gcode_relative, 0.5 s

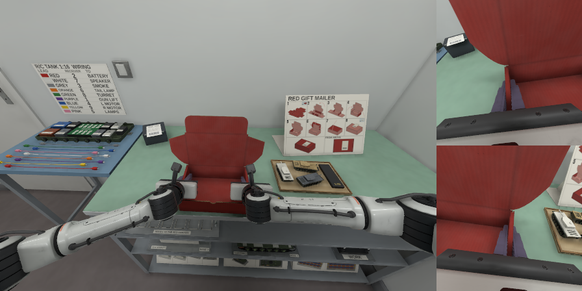R 582 -89 25, 81 -1 -58, -1 -100 0, 9. L 585 151 29, 83 -1 -55, -1 -100 0, 10. Base. Head 2 38. Camera 154 4 533, 79 3 -61, 4 -100 0

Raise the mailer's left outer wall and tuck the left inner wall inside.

T1 G91 G1 X0.0 Y0.0 Z0.0 A0.0 B0.0 C0.0 S4.3
T2 G91 G1 X0.0 Y1.4 Z-3.2 A-0.3 B-1.8 C0.0 S19.6
